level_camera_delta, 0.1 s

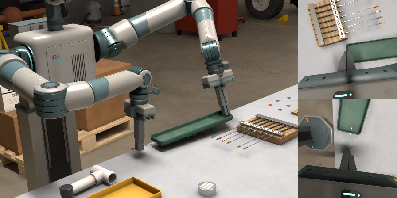R -78 711 1606, -6 100 -5, 58 0 -81, 0. L 274 688 1847, 19 95 -23, -84 4 -54, 2. Camera 747, -2 31 95, 100 6 0

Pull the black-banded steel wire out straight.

R490503492497500505499 L511500507503498496498
